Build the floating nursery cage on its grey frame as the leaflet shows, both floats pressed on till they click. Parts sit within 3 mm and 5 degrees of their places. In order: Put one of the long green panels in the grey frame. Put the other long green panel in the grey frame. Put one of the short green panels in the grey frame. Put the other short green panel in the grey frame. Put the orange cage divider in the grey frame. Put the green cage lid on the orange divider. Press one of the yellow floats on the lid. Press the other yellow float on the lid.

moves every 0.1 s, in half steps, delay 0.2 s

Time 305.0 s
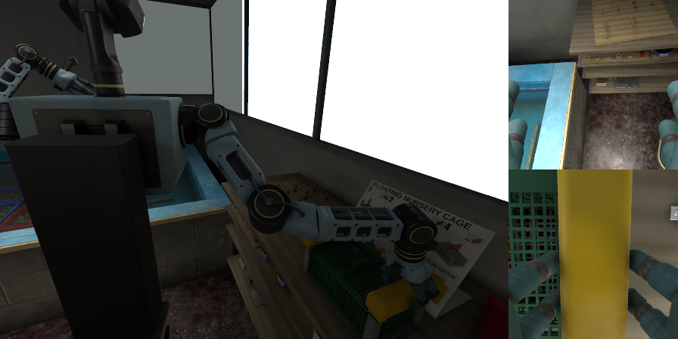C520 R599621360525596511539500408045t518470630i519532631m481531631r481470631e510564361 L336513497567560543542517411112t519566631i519434631m481434631r481566631e292533419

R500526500500502500500
R500528500
hold
R501524497
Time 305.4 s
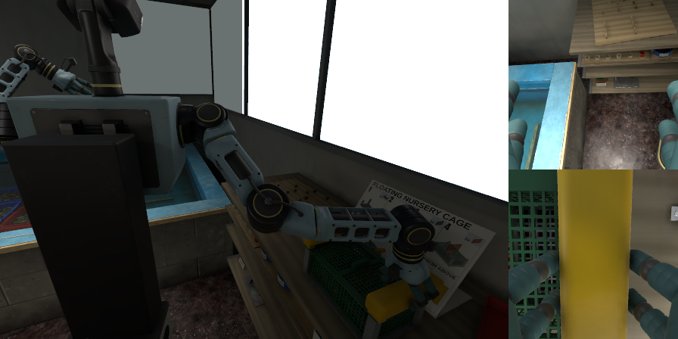C520 R599621360526596511539499408045t519470630i519532631m481532631r481470631e510564361 L335513497567560543542517411112t519566631i519434631m481434631r481566631e292533419

R501516497
R501508497
R501498497e496504501
R499492498
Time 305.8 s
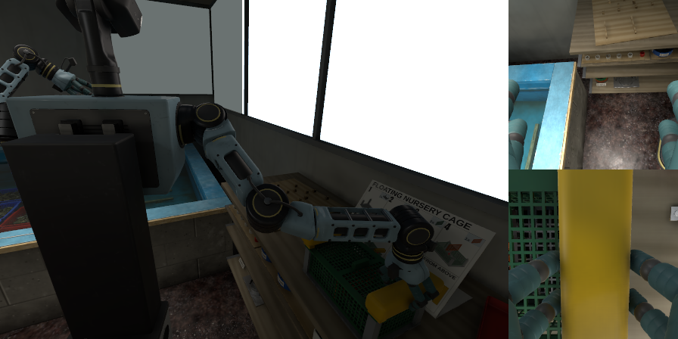C520 R599621360526596510539499408045t519471630i519532631m481532631r481470630e510564361 L335513497567560543542517411112t519566631i519434631m481434631r481566631e292533419

R499488498
R500488500500500500500
R499488498
R497488499
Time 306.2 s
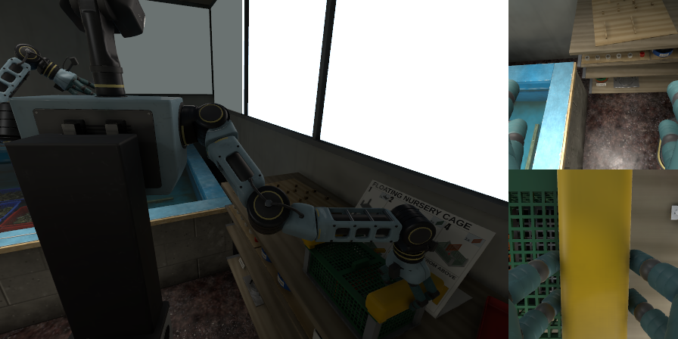C520 R599621360525596511539500408045t518470630i519532631m481532631r481470631e509565361 L336513497567560543542518411112t519566631i519434631m481434631r481566631e292533419

hold
hold
hold
R497498499
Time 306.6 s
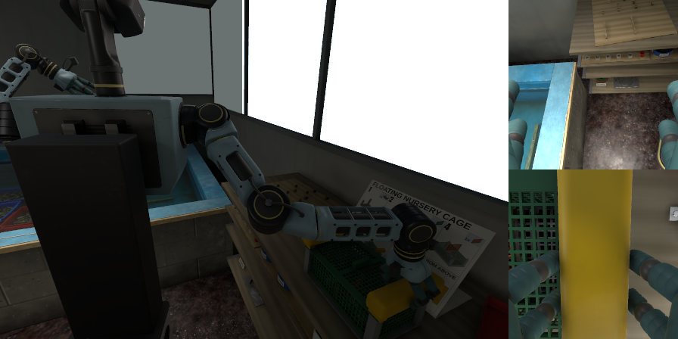C520 R599620360525596510539499408045t518470630i519532631m481532631r481470631e509564361 L336513497567560543542517411112t519566631i519434631m481434631r481566631e292533419

R497500499
R497502499
R497502499
hold
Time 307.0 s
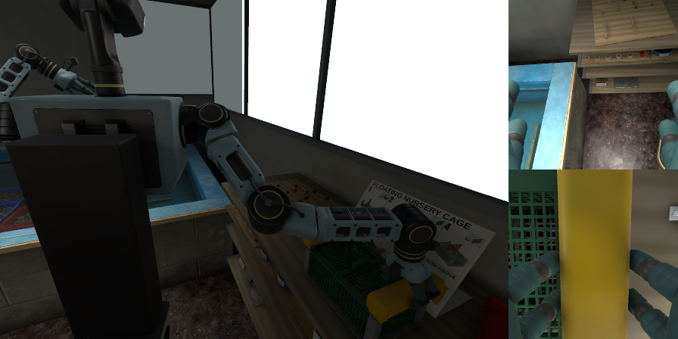C520 R600621360525596510539500408045t518470630i519532631m481532631r481470631e509564361 L336513497567560543542518411112t519566631i519434631m481434631r481566631e292533419

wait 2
R498492501t500516496i500474493m500474493r500524493
R498484501t500505499i500491499m500491499r500509499
R498474501t500499500i500501500m500501500r500499500
R496462501t500497500i500503500m500503500r500497500
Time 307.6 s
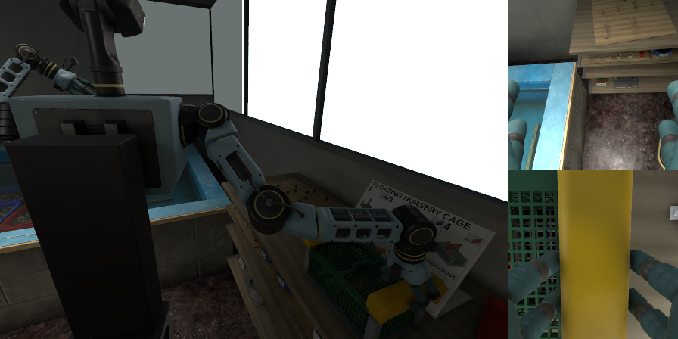C520 R599621360525596511539500408046t518470630i519532631m481532631r481470631e509564361 L336513497567560543542518411112t519566631i519434631m481434631r481566631e292533419

R496446499t500496500i500505500m500505500r500496500
R492436500t500483501i500516500m500516500r500483500
R482426503497500499500t500473501i500529499m500528499r500473500e484492482
R469422509497500497500t500474501i500528500m500528500r500470500
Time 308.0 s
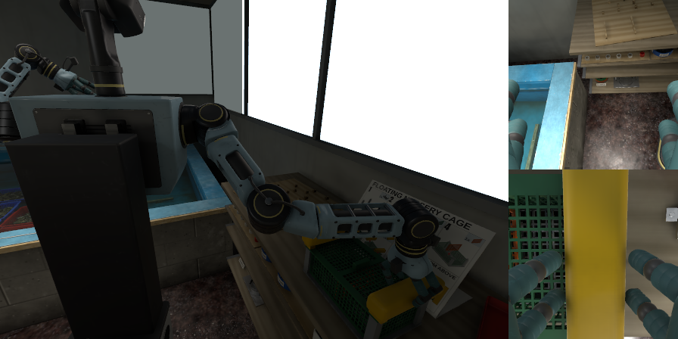C520 R599614360526596510539500408054t518466630i519537631m481536631r481466631e509562359 L336513497567560543542518411112t519566631i519434631m481434631r481566631e292533419

R449426518494502494500t500481499i500518499
R428434524491502492500m500508500r500489499
R405446532489502491500i500502500m500502500
R394458535486502490500e402526476
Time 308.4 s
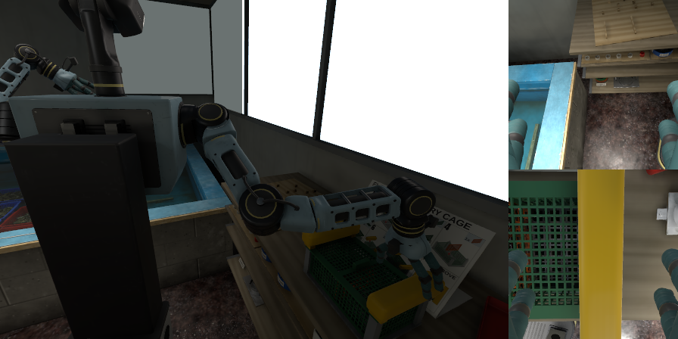C520 R594602362528596508538496408112t518436631i519565631m481565631r481436632e502563354 L336513497567560543542518411112t519566631i519434631m481434631r481566631e292533419

R398472536488502489500e408528487
R411482532489502491500
R434490525
R457496517495500497500
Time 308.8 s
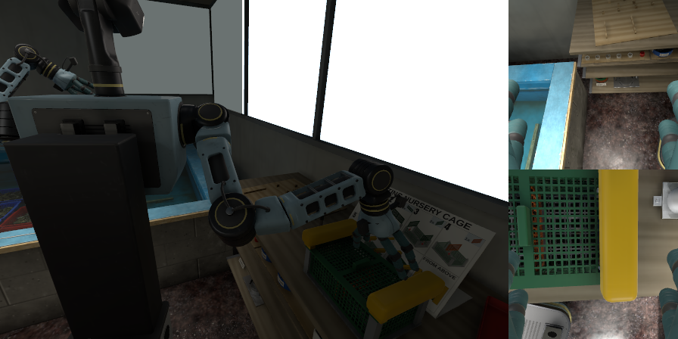C520 R578595367535594500537487408112t518434631i519566631m481566631r481434631e487567351 L335513497567560543542517411112t519566631i519434631m481434631r481566631e292533419

R478502509
R490502503500500500500
hold
hold
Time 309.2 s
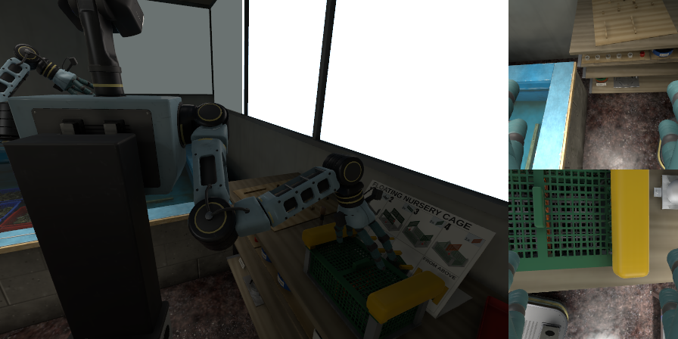C520 R571594370537593497536483408112t518434631i519566631m481566631r481434631e481568351 L335513497567560543542517411112t519566631i519434631m481434631r481566631e292533419

hold
hold
hold
R502502499
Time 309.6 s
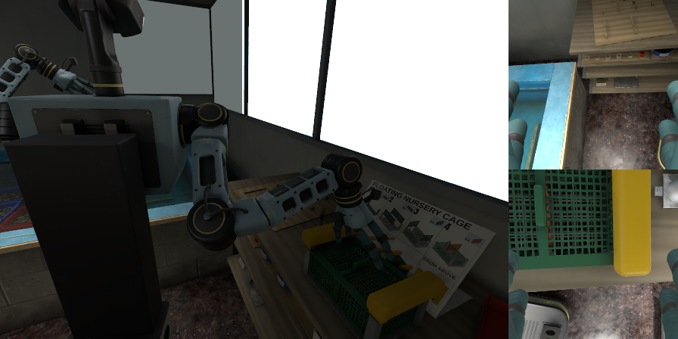C520 R571594370537593497536483408112t518434631i519566631m481566631r481434631e481568351 L335513497567560543542517411112t519566631i519434631m481434631r481566631e292533419

hold
hold
hold
hold
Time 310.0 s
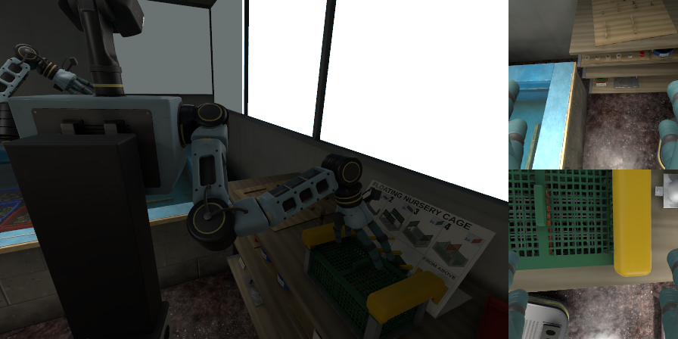C520 R571594370537593498536483408112t518434631i519566631m481566631r481434631e481568351 L335513497567560543542517411112t519566631i519434631m481434631r481566631e292533419

done
